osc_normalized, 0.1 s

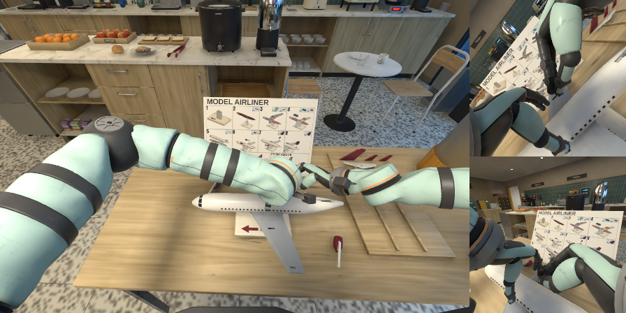R 421 -141 202, -10 74 -67, 99 14 0, 0, tips 12 34 103, 19 40 105, 4 41 105. L 424 -90 159, -3 2 -100, -100 3 3, 66, tips 12 1 105, 18 -79 105, 3 -78 105. Base. Head 0 42. Camera 105 -2 631, 70 0 -71, 0 -100 0

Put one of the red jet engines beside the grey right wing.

[0.000, 0.000, 0.000, 0.000, 0.000, 0.000, 1.00, 0.000, 0.000, 0.000, 0.000, 0.000, 0.000, 0.000, 0.000, 0.000, 0.002, -0.003, 0.056, 0.000, 0.000, 0.000, -0.64, 0.000, 0.000, 0.000, 0.000, 0.000, 0.000, 0.000, 0.000, 0.000, 0.000, 0.000, 0.000, 0.000, 0.000]
